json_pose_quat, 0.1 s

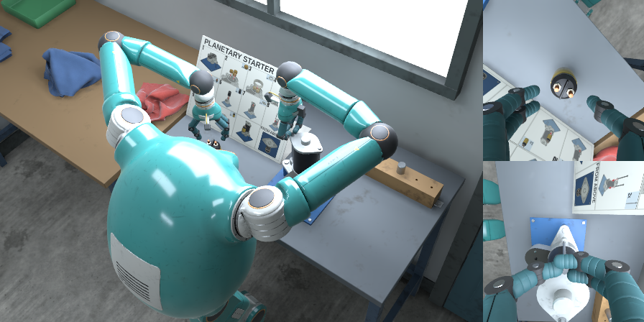R 388 -49 222, 0 1 -100, 99 10 0, 0, tips 0 -9 130, 12 -3 126, -12 11 132. L 308 210 121, 1 0 -100, -65 76 0, 62, tips 0 40 146, 12 -39 147, -12 -39 147. Base. Camera -500 -706 1465, 45 44 -78, 63 -77 -8
{"right": {"position": [0.388, -0.049, 0.222], "rotation": [0.002, -0.670, -0.742, -0.002], "gripper": 0.000, "thumb": [0.000, -0.009, 0.130], "index": [0.012, -0.003, 0.126], "middle": [-0.012, 0.011, 0.132]}, "left": {"position": [0.308, 0.210, 0.121], "rotation": [0.004, -0.347, 0.938, 0.001], "gripper": 0.062, "thumb": [0.000, 0.040, 0.146], "index": [0.012, -0.039, 0.147], "middle": [-0.012, -0.039, 0.147]}, "base": [0.000, 0.000, 0.000]}

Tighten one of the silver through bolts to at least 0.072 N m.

{"right": {"position": [0.389, -0.049, 0.221], "rotation": [0.002, -0.720, -0.694, -0.002], "thumb": [0.000, 0.010, 0.114], "index": [0.012, -0.010, 0.121], "middle": [-0.012, -0.012, 0.117]}, "left": {"gripper": 0.063, "middle": [-0.012, -0.040, 0.147]}}
